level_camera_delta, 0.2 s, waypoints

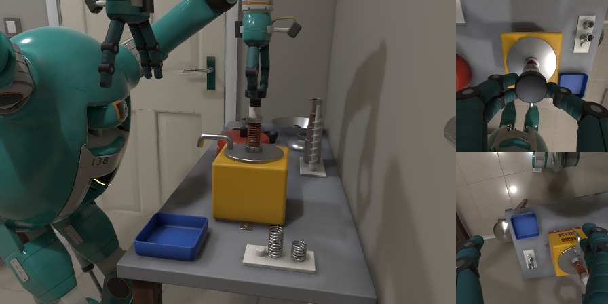R -169 67 647, 0 100 -1, 31 1 95, 126, tips 0 -75 146, 12 74 147, -12 74 147. L 57 104 727, 1 100 0, -23 0 -97, 34, tips 0 26 145, 12 -25 146, -12 -25 146. Camera 368, 0 31 95, 100 -1 0

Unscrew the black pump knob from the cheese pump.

R500500500 L501499501500469500486t500475490i500519494m500519494
